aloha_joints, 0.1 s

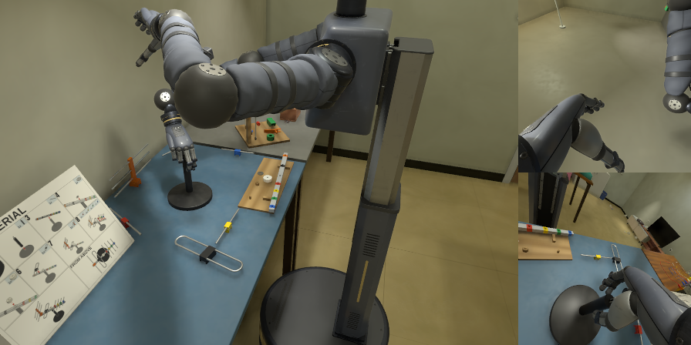R joints 69 -5 -87 37 111 -82 -102, 514 78 140, -1 0 -100, -75 66 0, 37, tips 15 21 125, 24 73 126, 6 73 125, -10 41 66, -21 39 59. L joints 116 70 -101 127 56 -26 11, 547 165 545, 79 -11 -61, -26 84 -48, 96, tips 15 12 123, 21 -106 124, 4 -106 125, -13 -107 122, -28 -104 102. Torso joints 832. Camera -51 993 792, 27 -79 -55, -95 -32 0
[2.032, 1.217, -1.765, 2.210, 0.976, -0.456, 0.185, 1.00, 0.015, 0.012, 0.123, 0.021, -0.106, 0.124, 0.004, -0.106, 0.125, -0.013, -0.107, 0.122, -0.028, -0.104, 0.102, 1.201, -0.093, -1.526, 0.651, 1.934, -1.428, -1.777, 0.39, 0.015, 0.021, 0.125, 0.024, 0.073, 0.126, 0.006, 0.073, 0.125, -0.010, 0.041, 0.066, -0.021, 0.039, 0.059, 0.832]

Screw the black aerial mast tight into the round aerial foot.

[2.033, 1.220, -1.766, 2.209, 0.979, -0.453, 0.180, 1.00, 0.015, 0.012, 0.123, 0.021, -0.106, 0.124, 0.004, -0.106, 0.125, -0.013, -0.107, 0.122, -0.028, -0.104, 0.102, 1.201, -0.094, -1.527, 0.651, 1.931, -1.427, -1.772, 0.39, 0.016, 0.020, 0.125, 0.024, 0.073, 0.126, 0.006, 0.073, 0.125, -0.010, 0.041, 0.066, -0.022, 0.039, 0.059, 0.831]
